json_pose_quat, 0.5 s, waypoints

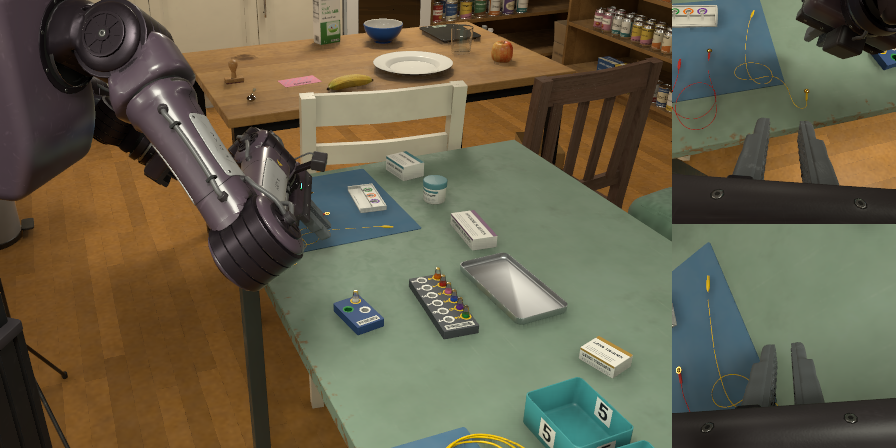R 378 -383 74, 39 -43 -82, -92 -25 -30, 12. L 356 -183 140, 25 -72 -64, -94 -33 0, 24. Camera -761 -752 731, 84 26 -48, 28 -96 -2
{"right": {"position": [0.378, -0.383, 0.074], "rotation": [0.042, 0.731, -0.612, 0.298], "gripper": 0.012}, "left": {"position": [0.356, -0.183, 0.140], "rotation": [0.246, 0.740, -0.522, 0.344], "gripper": 0.024}}

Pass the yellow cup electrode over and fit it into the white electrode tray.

{"right": {"position": [0.393, -0.444, 0.101], "rotation": [-0.076, 0.685, -0.667, 0.283]}, "left": {"position": [0.351, -0.301, 0.056], "rotation": [0.251, 0.730, -0.537, 0.341]}}
